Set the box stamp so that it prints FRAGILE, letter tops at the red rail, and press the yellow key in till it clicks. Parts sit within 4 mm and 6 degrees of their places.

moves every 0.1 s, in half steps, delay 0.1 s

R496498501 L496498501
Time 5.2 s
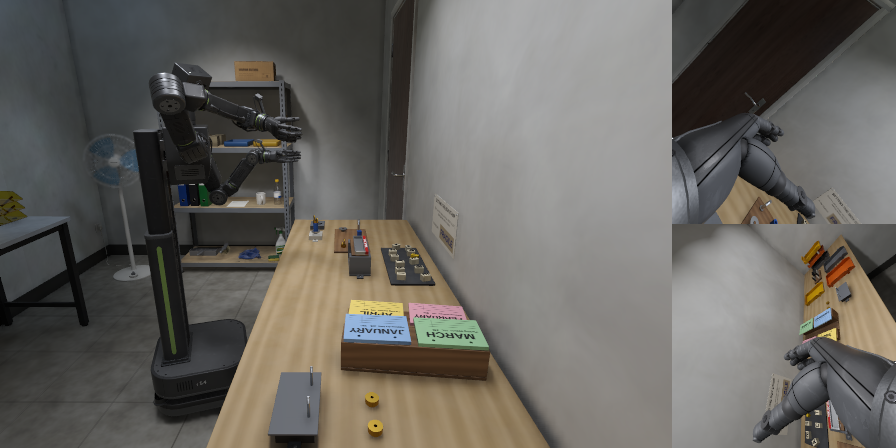C517 R464512579599498515515538409080t513490603i518589604m503590605r489590602l476588586e369488543 L442551705574496433433500426081t513510603i518411604m503411605r489410602l476412586e341606727

hold
Li501500500r500509501l500502501
Lm501500500r500536496l502520506
Li502500500m502500500r502554473l505545497
Lr502545457l506552474
Lr502522461l504534460
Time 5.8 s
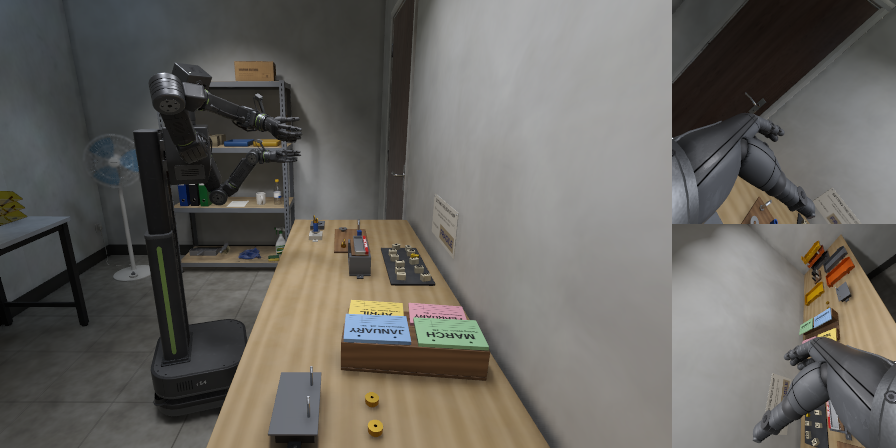C517 R463512579599499516515538409080t513490603i518589604m503590605r489590602l476588586e368488543 L442551705574496433433500426081t513510603i519411604m504411605r489445597l478433591e341606728

hold
Ll500501487
Lr500500498l501500498
Lr500500498l500500498 B501498498
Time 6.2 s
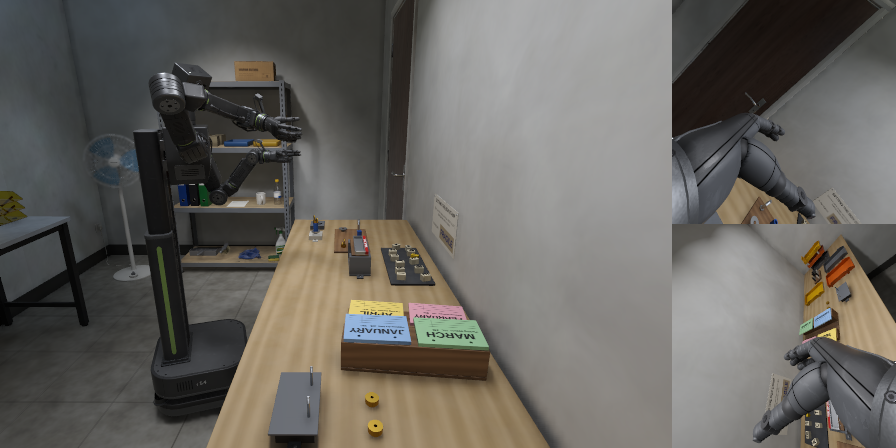C517 R463512579599499516515538409080t513490603i518589604m503590605r489590602l476588586e368488543 L442551705574496433433500426081t513511603i520411604m505411605r491467559l482467553e341606728

B504492493
L500500500 B508484486
Lr500500499 B512476478
B515468471
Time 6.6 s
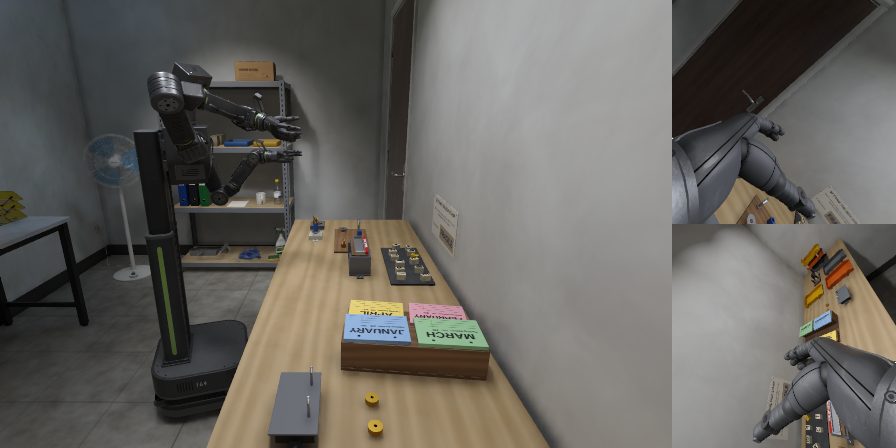C517 R464511575599498513513537408080t513490603i518589604m503590605r489590602l476588586e369488540 L444551701573496432432499427081t513511603i520411604m505411605r491467557l482467551e345606725

Lr500499499 B518461465
B521455460
L497498497 B523450455
B525445451
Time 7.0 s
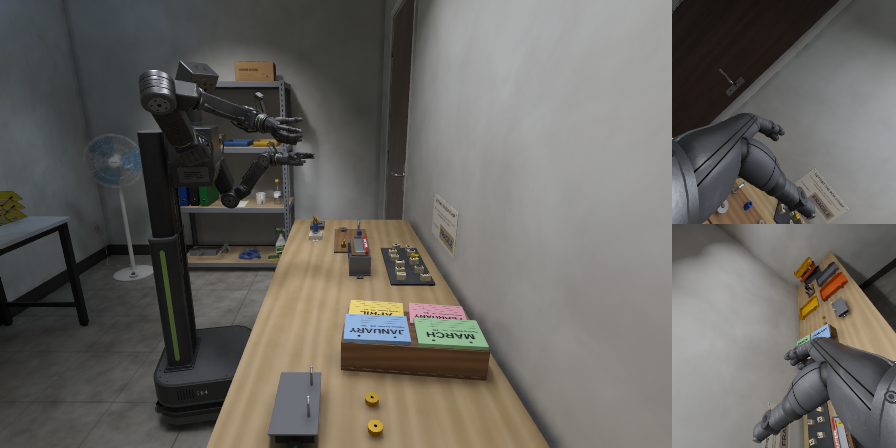C517 R468512547600499503504538407080t513490603i518589604m503590605r489590602l476588586e369488523 L462551675566496425425499434081t513511603i520411604m505411605r491466556l482467551e365606709

B527441447
B528438445
B528436444
B528436443
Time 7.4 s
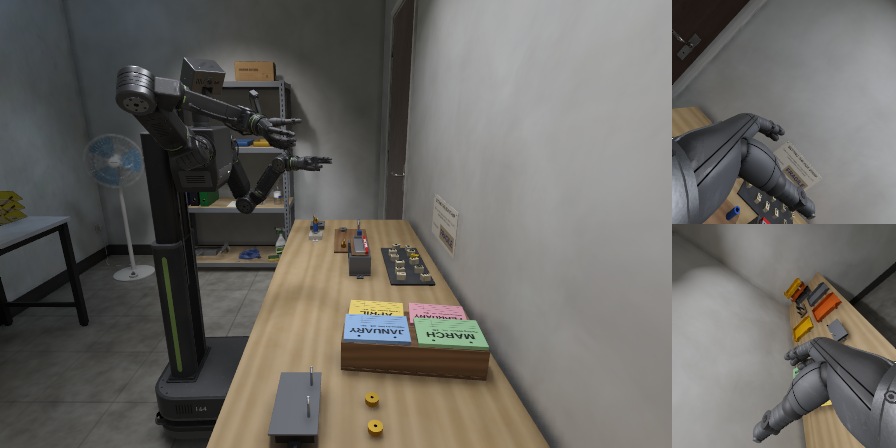C517 R468512506599499488489538408080t513490603i518589604m503590605r489590602l476588586e367488497 L482551632553496415415499447081t513511603i520411604m505411605r491466556l482467551e391606681

B528437443
B528438444
B527440447
B525444451
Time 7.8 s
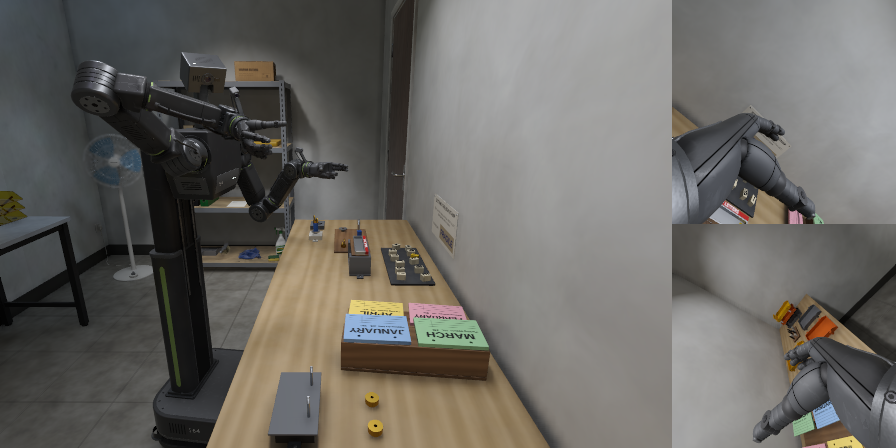C517 R461512460596499471474538411080t513490603i518589604m503590605r489590602l476588586e359488469 L496551582538496408407500462081t513511603i520411604m505411605r491466556l482467551e415606647

B523449455
B521455459
B519461464
B516468471
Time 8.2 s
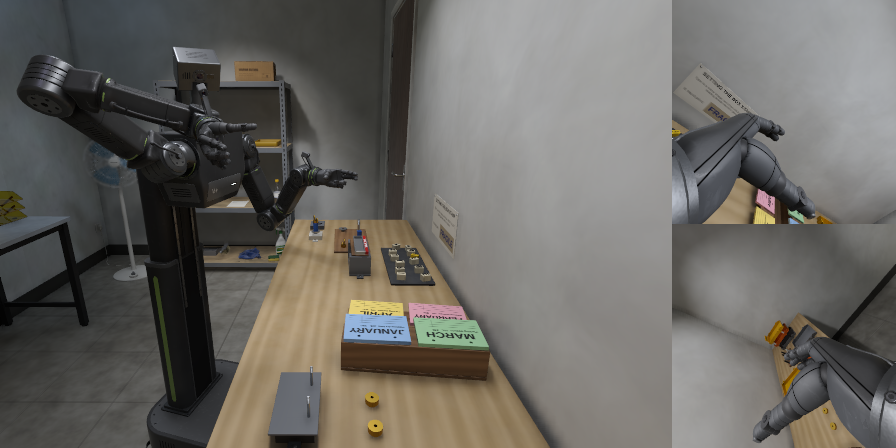C517 R449512424591499458462538416080t513490603i518589604m503590605r489590602l476588586e350488447 L501551540525496403403500475081t513511603i520411604m505411605r491466556l482467551e430606616

B512475478
B508483485
B504491491
hold
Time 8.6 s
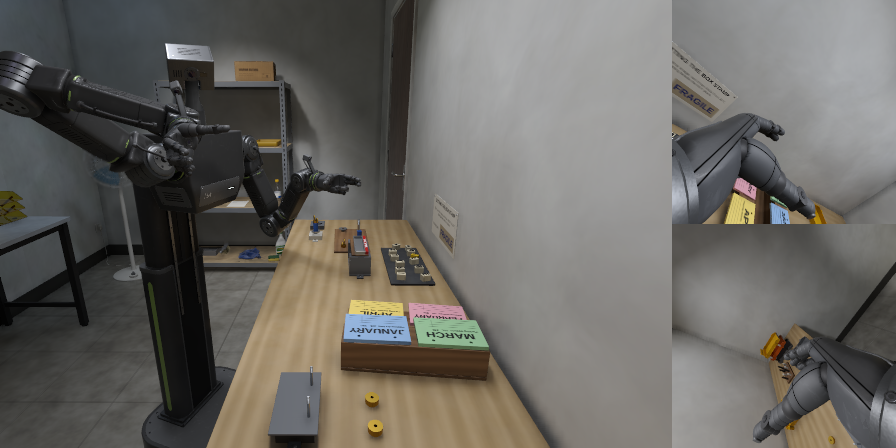C517 R441512406588499452456538419080t513490603i518589604m503590605r489590602l476588586e344488437 L501551518518496402402500482081t513511603i520411604m505411605r491466556l482467551e436606599

hold
hold
hold
hold
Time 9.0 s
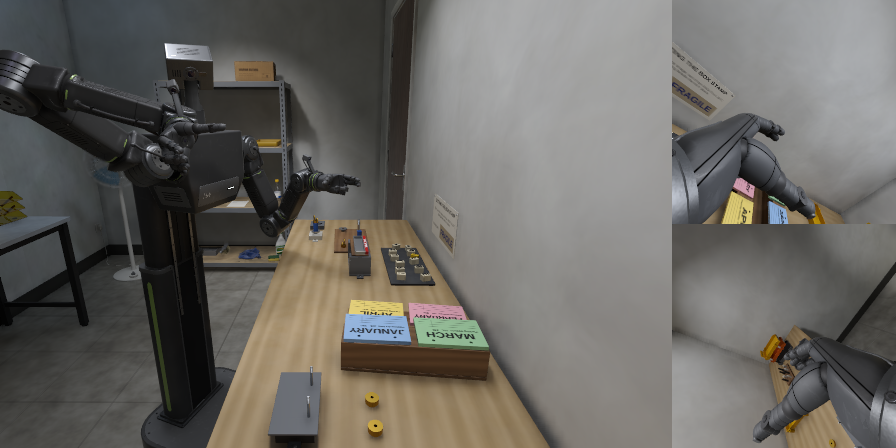C517 R440511407587498451455538419080t513490603i518589604m503590605r489590602l476588586e344488436 L501551518517496402401500483081t513511603i520411604m505411605r491466556l482467551e436606598

hold
hold
hold
hold
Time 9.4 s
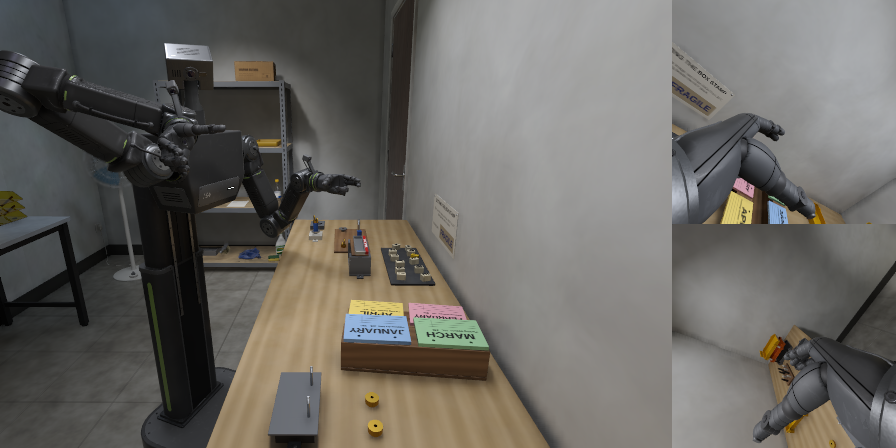C517 R440512405587499451455538419080t513490603i518589604m503590605r489590602l476588586e343488436 L501551517517496402401500483081t513511603i520411604m505411605r491466556l482467551e436606598

hold
hold
hold
R499506502e500508500 L499506502e500508500
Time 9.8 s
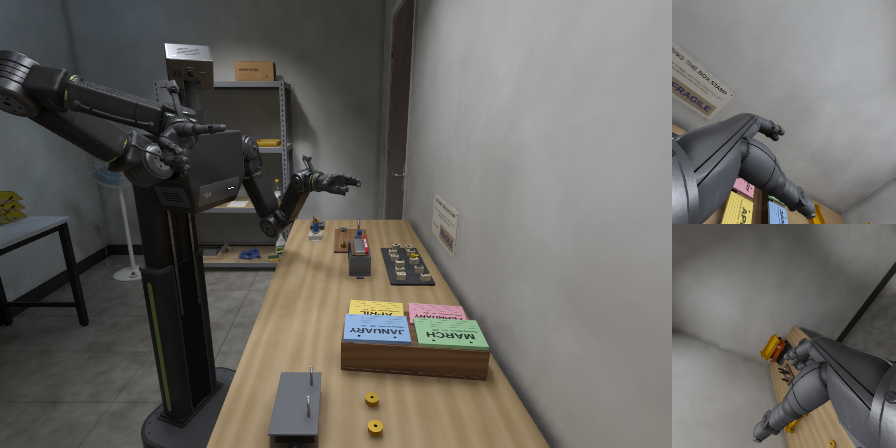C517 R441512406587499451455538419080t513490603i518589604m503590605r489590602l476588586e344488436 L501551518517496402401500483081t513511603i520411604m505411605r491466556l482467551e436606598

R497518505e500520500 L499518502e500520500
R499534504e500536500 L499536502e500536500
R499550502e501550498 L499552502e496550501
R499564502e505560494 L499566502e491558505
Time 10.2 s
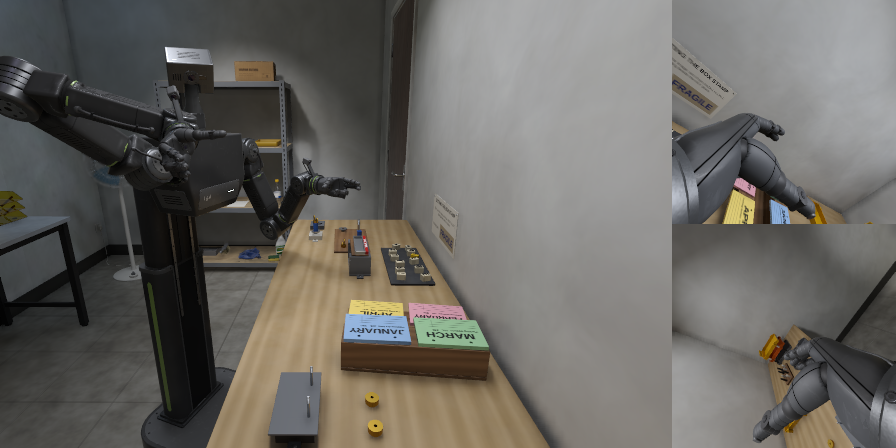C517 R440515406587499451455538419080t513490603i518589604m503590605r489590602l476588586e344490436 L501554518517496402401500483081t513511603i520411604m505411605r491466556l482467551e436609598

R499566502e503560495 L499566502e493560504
R499564502e503560497 L499564502e495560504
R499560502e501558498 L499558502e498558501
R499554502e500556500 L499554502e502556499
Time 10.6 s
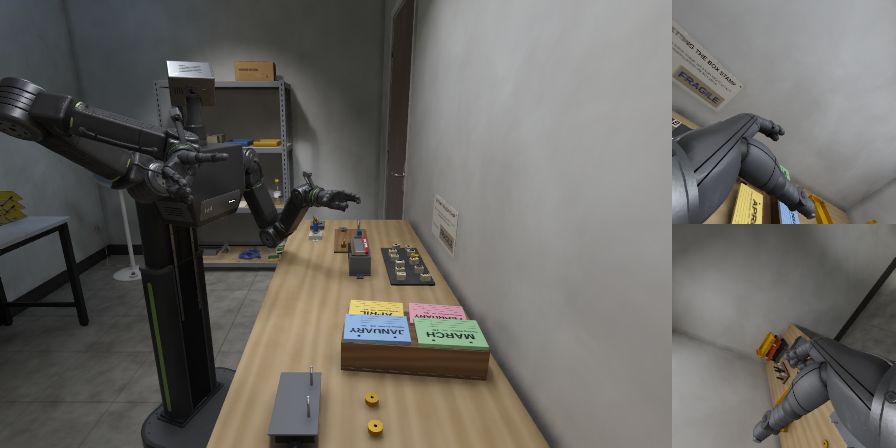C517 R441526406587499451455538419080t513490603i518589604m503590605r489590602l476588586e344499435 L501565518517496402401500483081t513511603i520411604m505411605r491466556l482467551e435618598

R499556502e500556500 L499554502e500556500
R499554502e500556500 L499554502e500556500
R497552503e500556500 L499554502e502556499
R497554503e500556500 L499554502e500556500
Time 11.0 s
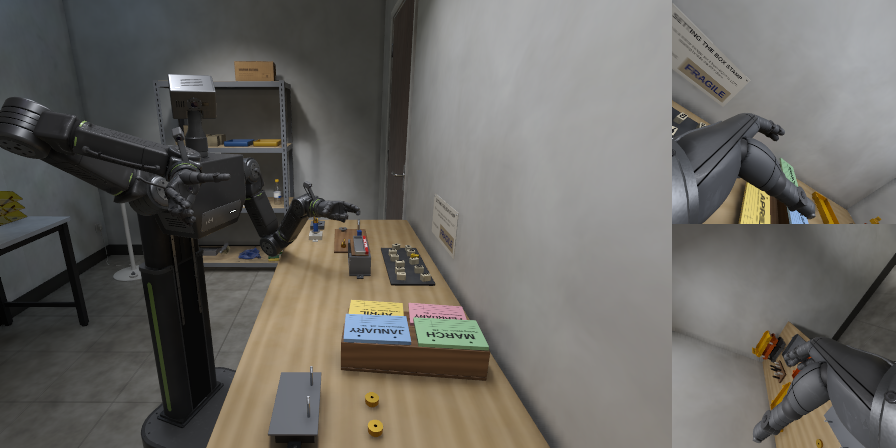C517 R441535406587499451455538419080t513490603i518589604m503590605r489590602l476588586e344508435 L501574518517496402401500483081t513511603i520411604m505411605r491466556l482467551e435627598

R499552502e500556500 L499554502e502556499
R499498504 L499500504
hold
L501502504
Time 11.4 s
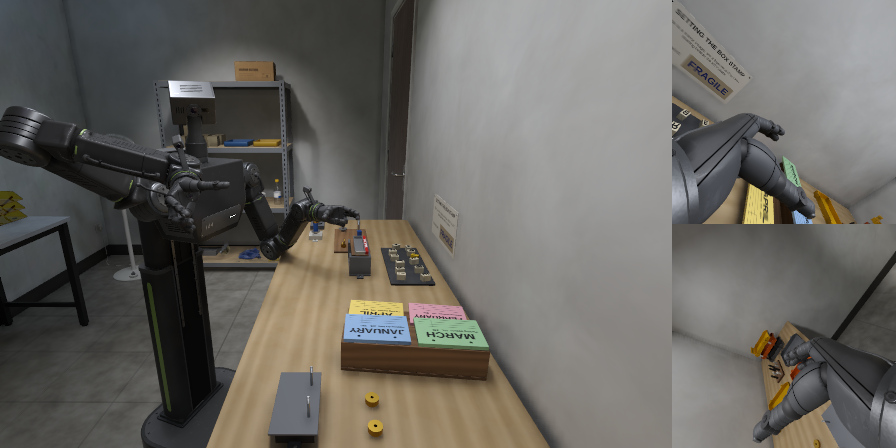C517 R440537406587499451455538419080t513490603i518589604m503590605r489590602l476588586e344512435 L501577518517496402401499483081t513511603i520411604m505411605r491466556l482467551e435631598

hold
hold
hold
R499492502 L499492502
R499478502e500480500 L499478502e502482499
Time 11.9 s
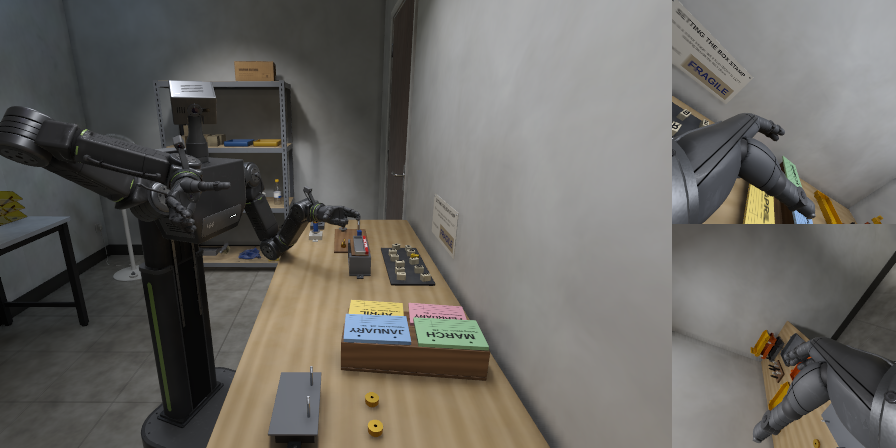C517 R440538406587499451455538419080t513490603i518589604m503590605r489590602l476588586e344512435 L501577518517496402401500483081t513511603i520411604m505411605r491466556l482467551e435631599

R499460502e500462500 L499460502e502464499
R499448502e502448499 L499448502e500448500
R499446502e501446498 L499448502e496444501
R499456502e503456497 L499458502e496456501
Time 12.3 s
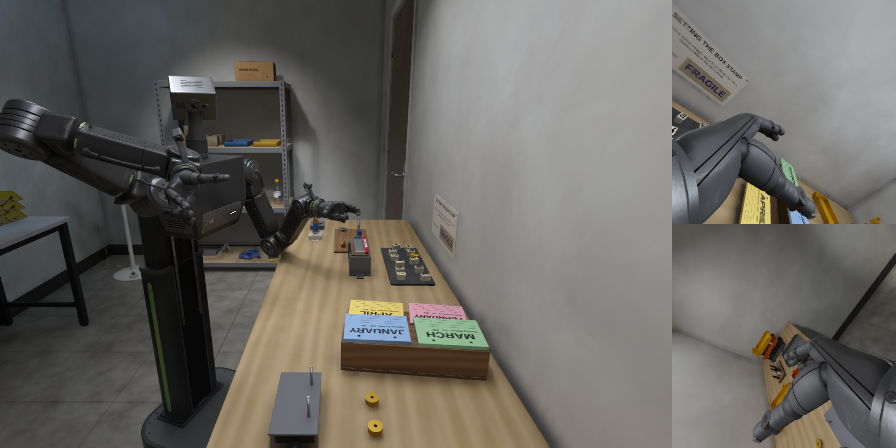C517 R440533406587499451455538419080t513490603i518589604m503590605r489590602l476588586e344508436 L501572518517496402401500483081t513511603i520411604m505411605r491466556l482467551e435626598

R499474502
hold
hold
hold
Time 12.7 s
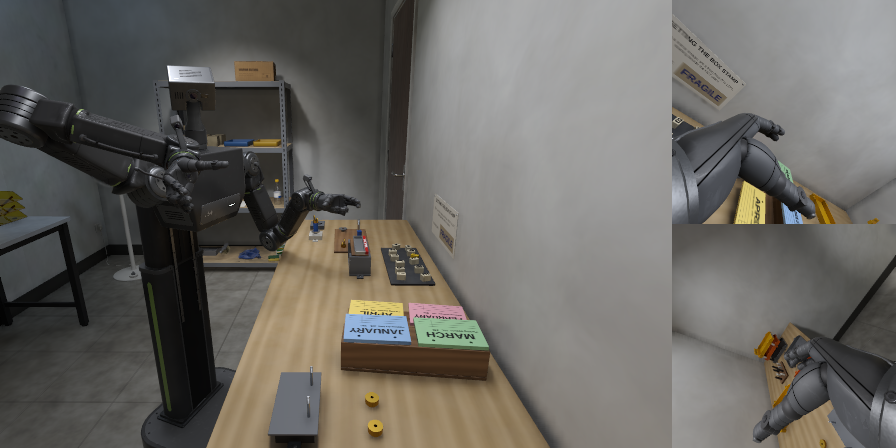C517 R440528406587499451455538419080t513490603i518589604m503590605r489590602l476588586e344503435 L501567518517496402401500483081t513511603i520411604m505411605r491466556l482467551e435621598

hold
B500498497
B501489484
B502477466
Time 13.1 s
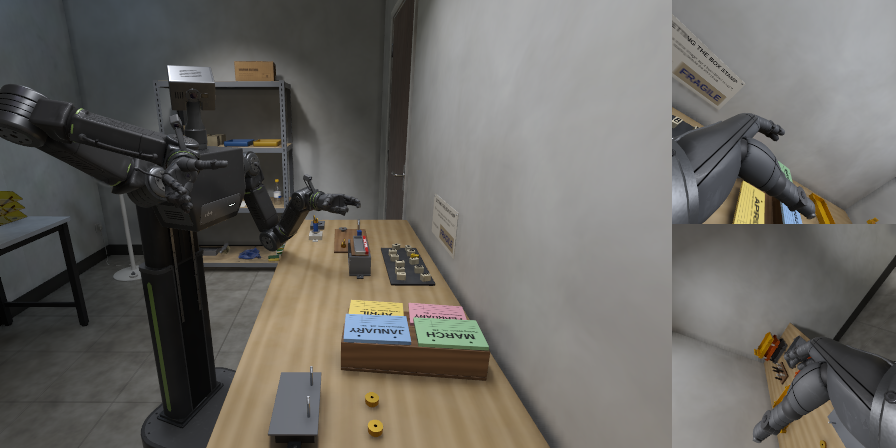C517 R439527405587499450455538419080t513490603i518589604m503590605r489590602l476588586e343503435 L501567517516496401401499484081t513511603i520411604m505411605r491466556l482467551e435621598

B503468452
B503465449
B503470456
R498496509 B502481472
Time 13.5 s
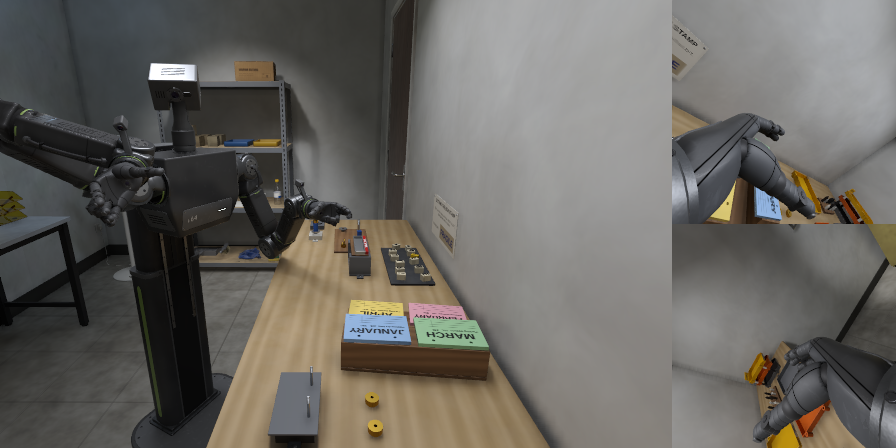C517 R415528383579499439444538427080t513490603i518589604m503590605r489590602l476588586e327503428 L491567485503497400400500497081t513511603i520411604m505411605r491466556l482467551e438621578

hold
hold
hold
hold
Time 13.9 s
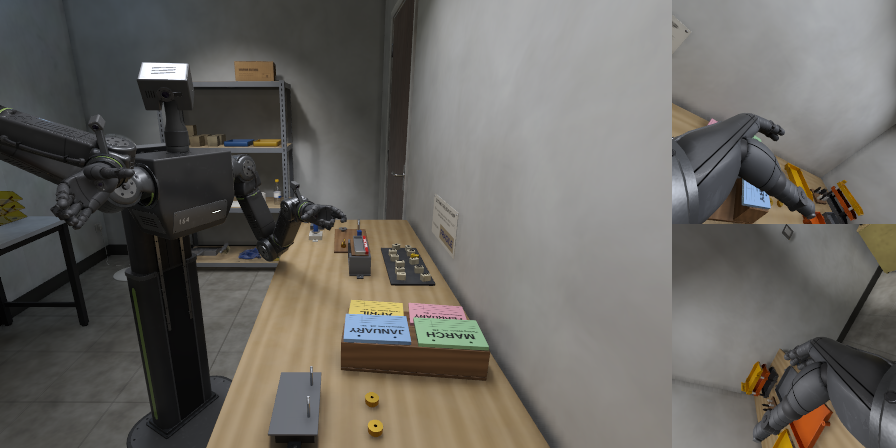C517 R410527382577498437442537428080t513490603i518589604m503590605r489590602l476588586e320502426 L489567481500496400400499500081t513511603i520411604m505411605r491466556l482467551e438621572

hold
hold
hold
hold
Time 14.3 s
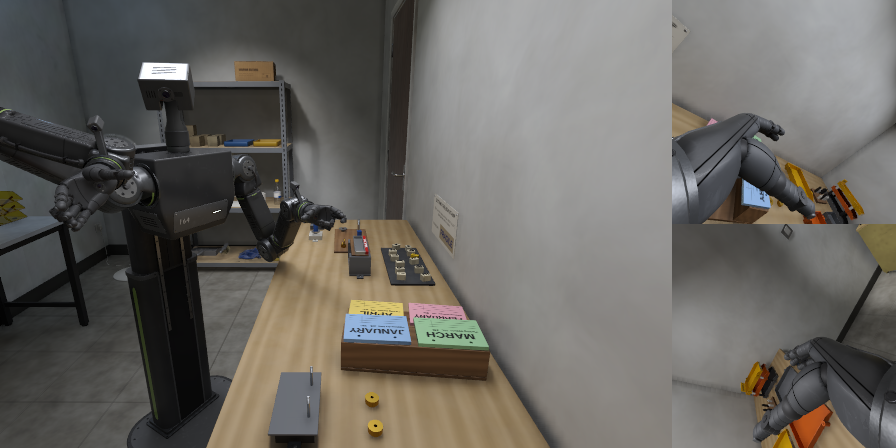C517 R409528380577499437442538428080t513490603i518589604m503590605r489590602l476588586e320503427 L489567479500497400400500500081t513511603i520411604m505411605r491466556l482467551e438621571

hold
hold
hold
L503498503501502498500t500498501i500505501m500502500
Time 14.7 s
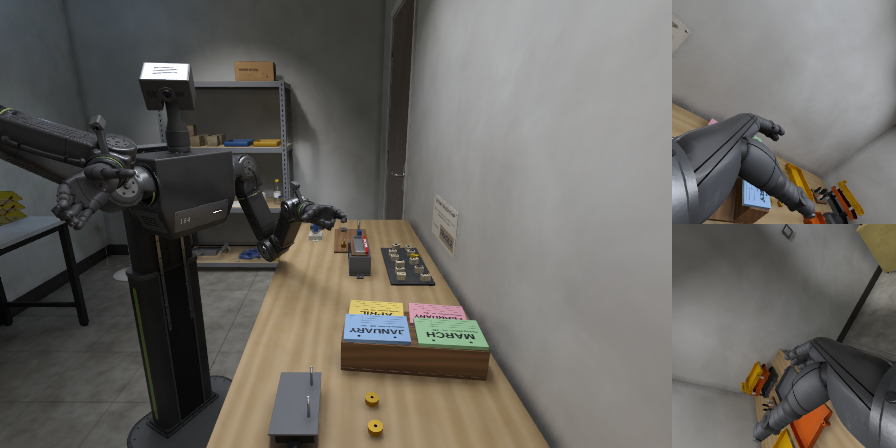C517 R410528381577499437442538428080t513490603i518589604m503590605r489590602l476588586e320503426 L489567480500496400400500500081t513511603i520411604m505411605r491466556l482467551e438621571

L509498510505502496500t500493501i500510501m500508500
L524498520514506490500t500489501i500514501m500512500
L542496530522512483500t500488501i500512500m500512500
L557496540529516477500t500488500i500511500m500512500
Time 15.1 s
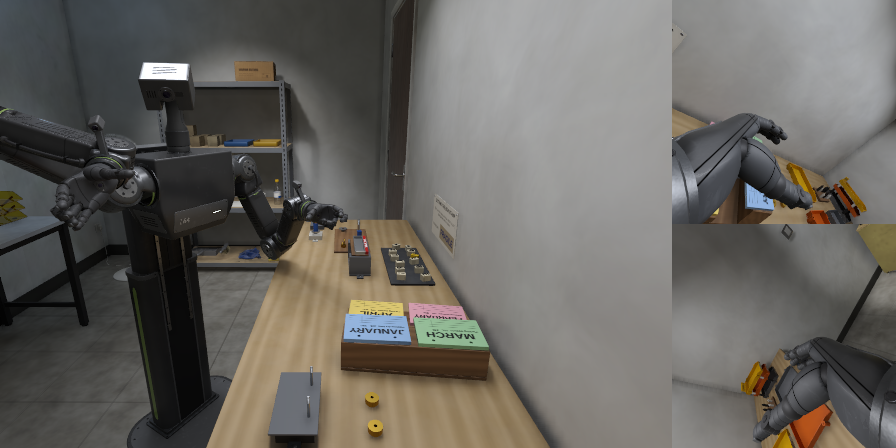C517 R410528380577499437442538428080t513490603i518589604m503590605r489590602l476588586e320503426 L491567481498501400400502502068t513502605i520423606m505420605r491466556l482467551e441619573

L567494545534518474500t500488500i500511500m500512500
L573492550538518472500t500488500i500510500m500512500
L573490552540520472500t500490500i500505500m500507500
L573490552540520472500t500496500i500504500m500505500
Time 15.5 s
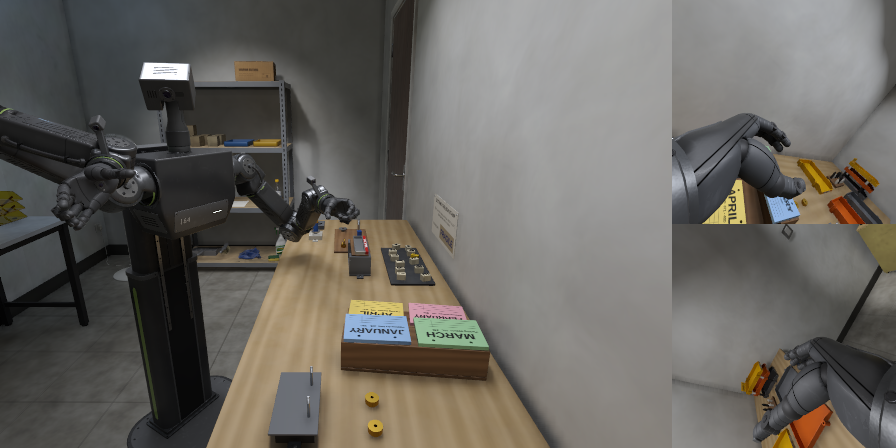C517 R410528381577499437442538428080t513490603i518589604m503590605r489590602l476588586e320503426 L501567488489520403402515514041t513488605i520436606m505434605r491466556l482467551e456607589

L573490552539520470500t500497500m500503500
L575492551537518471500i500503500
L575492551537518471500t500490498i500506499m500505499r500500498l501500498
L575492549540518472500t500498500i500501500m500501500r500500499l500500499
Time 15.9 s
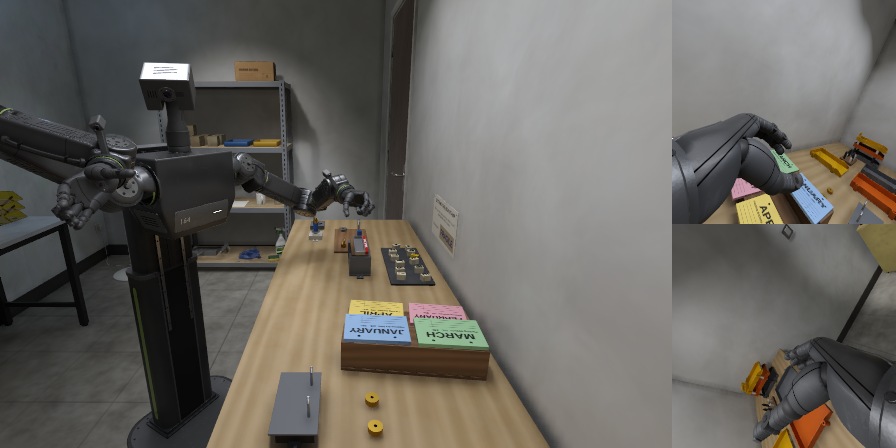C517 R410528381577498437442538428080t513490603i518589604m503590605r489590602l476588586e320503427 L512567495484542411408525529033t513484605i520439606m505438605r491466556l482467551e467587602

L573490550540520472500i500498500
L572490548539520470500r500500501l500500501
L570490547539520470500t500502500m500499500
L567492545539522470500
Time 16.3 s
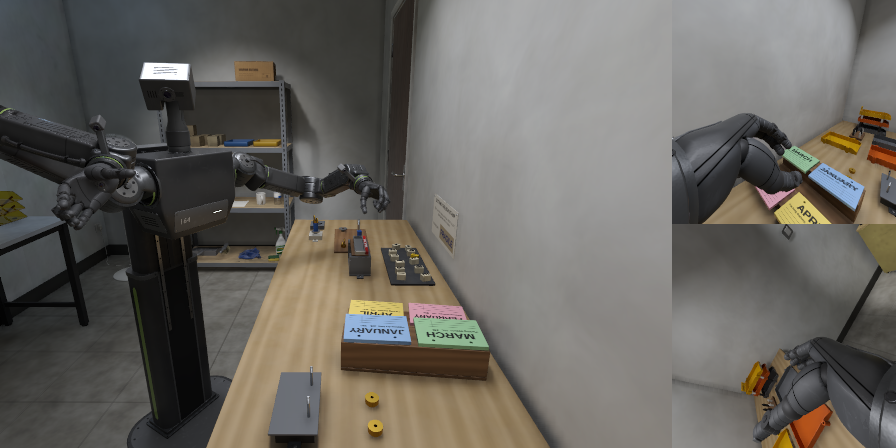C517 R410528381577499437442538428080t513490603i518589604m503590605r489590602l476588586e320503427 L524567503483563424416530544031t513482605i520439605m505439605r492466555l482467550e473575605

L567492545539522470500
L567494545539522470500
L567494545539520470500
L567496545539520470500
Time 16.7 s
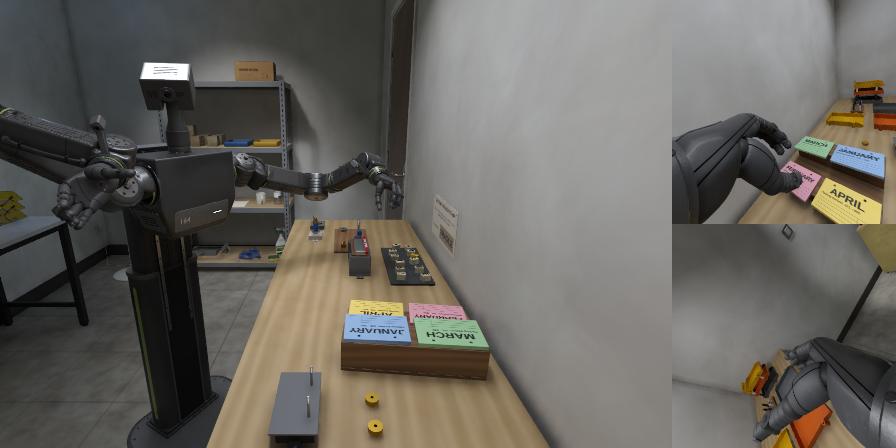C517 R410528381577499437442538428080t513490603i518589604m503590605r489590602l476588586e320503427 L535566511486580441427532560032t513483604i520438605m505438605r492466556l482467550e477571601

L567496543539520470500
L568502543539520470500
L568514543539520470500
L567538543539520470500
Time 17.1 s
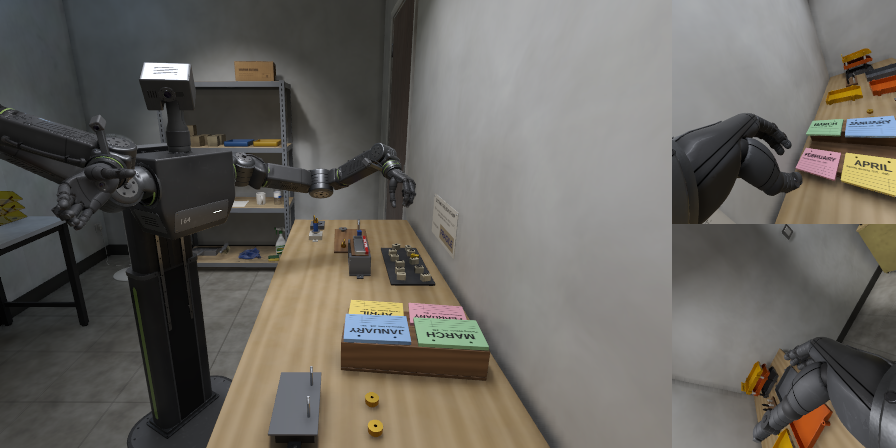C517 R410528381577499437442538428080t513490603i518589604m503590605r489590602l476588586e320503427 L547567519494592461439528574032t513483604i520438605m505438605r492466556l482467550e482566595

L567564543541520469500
L567584545541520469500
L567598545541520469500
L567604545541520469500
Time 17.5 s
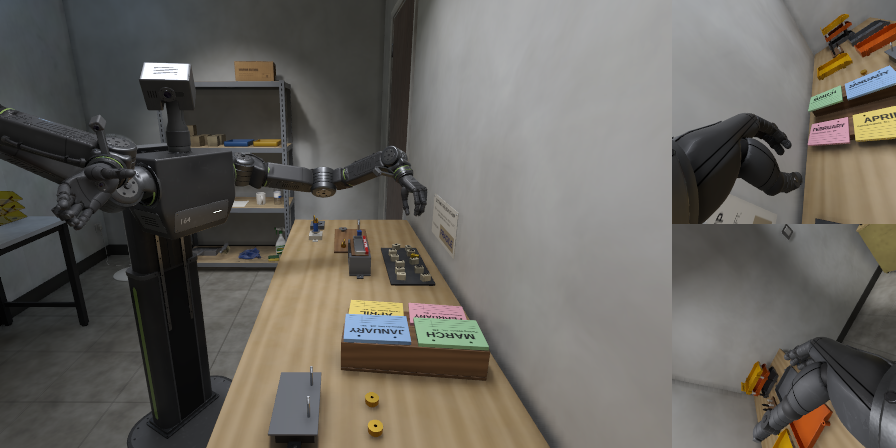C517 R410528381577499437442538428080t513490603i518589604m503590605r489590602l476588586e320503427 L558577526506598481452519585032t513483604i520438605m505438605r492466556l482467550e484564589

L567608543539520470500
L562608542537518471500
L555608538534516474500
L541604528527512480500
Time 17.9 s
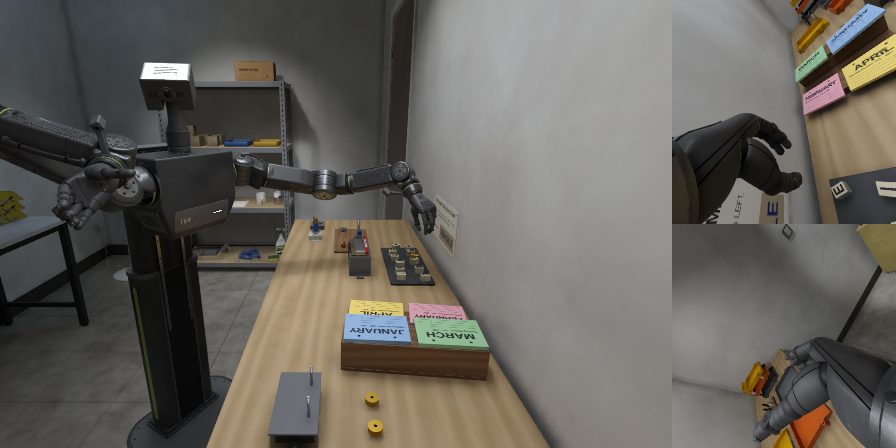C517 R410528381577499437442538428080t513490603i518589604m503590605r489590602l476588586e320503427 L569594534520598500463507593032t513483604i520438605m505438605r492466556l482467550e486565583

L526594519518508484500
L513570511
L504546505
L499524502
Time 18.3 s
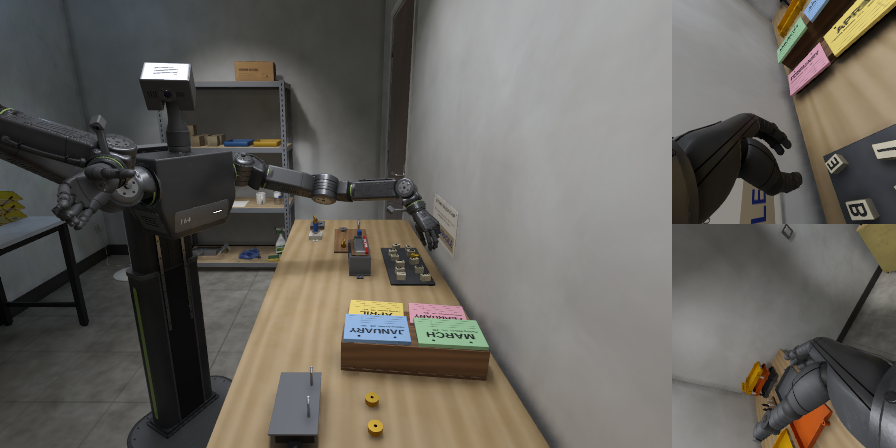C517 R410528381577499437442538428080t513490603i518589604m503590605r489590602l476588586e320503427 L574608537527596509468500595032t513483604i520438605m505438605r492466556l482467550e486568578

hold
hold
L498500501
hold
hold
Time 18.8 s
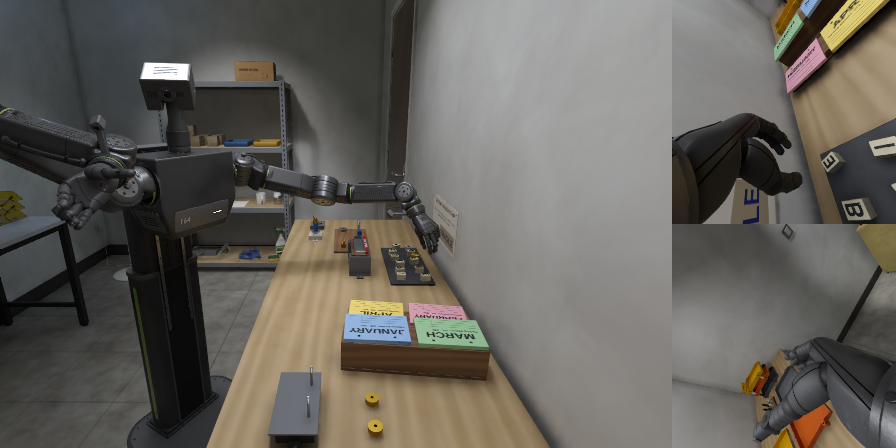C517 R410528381577499437442538428080t513490603i518589604m503590605r489590602l476588586e320503427 L574610537528596509468500595032t513483604i520438605m505438605r492466556l482467550e486569578

L498500501
R498510501e503510497 L498508501e501504498
R498526501e501526498 L498524501e501520498
R498544501e503544497 L499542502e501538498
R498554501e501554498 L499554502e501550498
